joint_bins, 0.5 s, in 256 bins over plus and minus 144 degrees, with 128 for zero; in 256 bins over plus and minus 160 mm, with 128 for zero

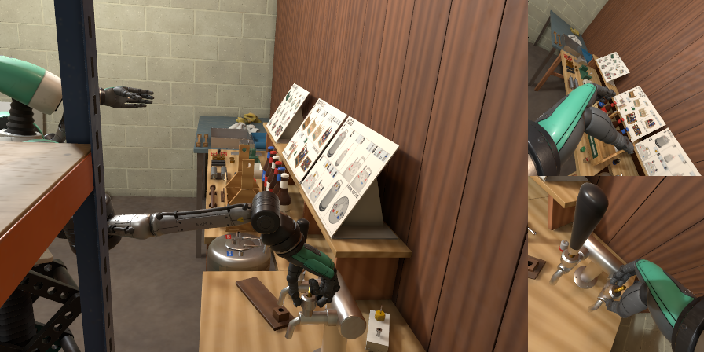R joints 94 94 -71 53 91 -66 -17, 382 -785 1014, -1 0 -100, 90 -44 -1, 30, tips 15 24 124, 24 69 126, 7 69 125, -10 40 65, -22 39 59. L joints 62 49 -17 144 32 -87 134, 474 146 1277, 72 -69 -8, -69 -72 2, 96, tips 15 12 123, 21 -106 124, 4 -106 125, -13 -107 122, -28 -104 102. Torso joints 224. Base. Camera -160 -1253 1494, 62 72 -31, 77 -64 6

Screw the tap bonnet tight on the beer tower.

126 130 128 135 119 130 148 23 129 138 125 127 123 127 128 124 126 127 128 126 129 128 127 128 128 128 128 128 128 128 255 128 128 128 128 128 128 128 128 128 128 128 128 128 128 128 128 128 128 128
